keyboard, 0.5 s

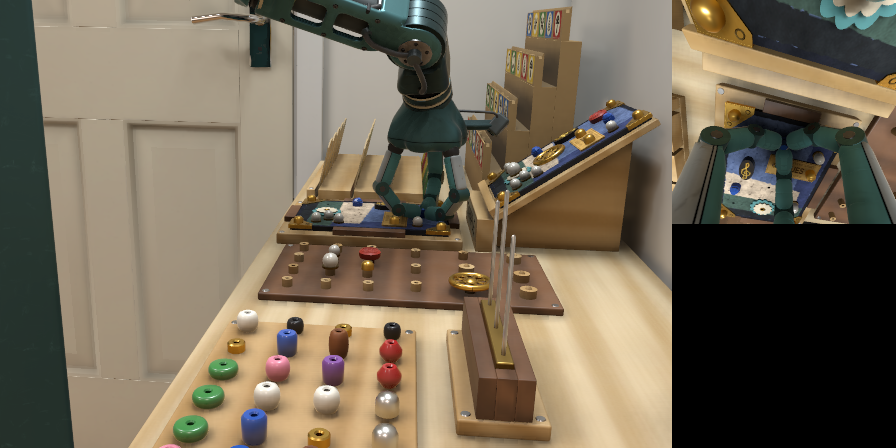R 116 240 879, 1 100 0, -36 1 -93, 8, tips 0 -12 135, 11 6 135, -11 6 135. Base. Camera 248, 0 27 96, 100 -2 0

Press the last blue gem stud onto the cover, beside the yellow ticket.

> d2 r16 w1 z2 thumb 0 -19 13 index 23 15 22 middle -23 14 21
